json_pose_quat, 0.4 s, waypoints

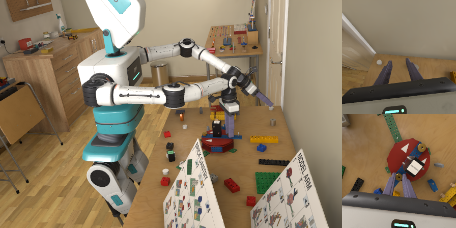R 560 0 871, 0 0 -100, -37 93 0, 24. L 760 279 903, 68 19 -71, 26 -96 0, 49. Base. Camera 588 -1322 1607, -20 88 -42, 98 17 -10
{"right": {"position": [0.560, 0.000, 0.871], "rotation": [0.000, 0.190, -0.982, -0.002], "gripper": 0.024}, "left": {"position": [0.760, 0.279, 0.903], "rotation": [0.053, -0.915, -0.121, -0.380], "gripper": 0.049}, "base": [0.000, 0.000, 0.000]}

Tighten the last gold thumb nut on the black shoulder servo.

{"right": {"position": [0.560, 0.001, 0.871], "rotation": [0.000, 0.157, -0.988, -0.002], "gripper": 0.000}}
